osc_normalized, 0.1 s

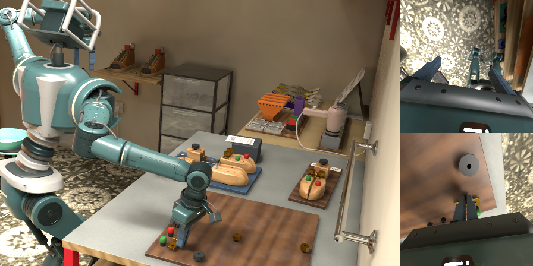R 18 -686 33, -6 17 -98, -97 -26 1, 5. L 301 288 316, 0 0 -100, 0 -100 0, 110. Base. Camera -756 -1481 728, 68 66 -32, 72 -69 7

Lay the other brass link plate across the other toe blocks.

[0.050, 0.031, 0.119, 0.002, 0.001, 0.014, 1.00, 0.000, 0.000, 0.000, 0.000, 0.000, 0.000, -1.00, 0.000, 0.000, 0.000]
